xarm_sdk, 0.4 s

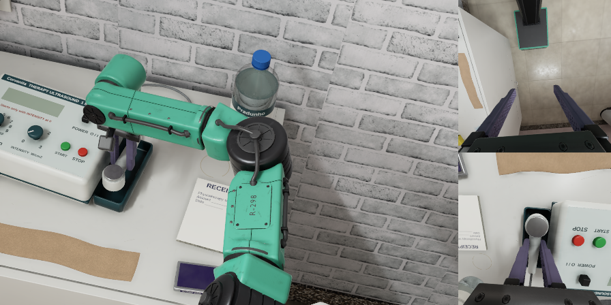R 339 -600 64, 0 0 -100, 99 -15 0, 21. L 391 -8 306, 0 0 -100, 0 100 0, 80. Camera 101 235 1242, 3 -61 -79, -98 -18 10
right.set_servo_cartesian([338.7, -599.8, 64.4, 179.9, -0.1, 81.4])
right.set_gripper_position(220)
left.set_servo_cartesian([391.0, -7.8, 306.3, 179.9, -0.1, 180.0])
left.set_gripper_position(850)

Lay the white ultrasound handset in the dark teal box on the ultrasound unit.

right.set_servo_cartesian([339.8, -599.4, 43.0, 179.9, -0.2, 81.4])
right.set_gripper_position(0)
left.set_servo_cartesian([390.9, -7.6, 306.3, 179.9, -0.1, 180.0])
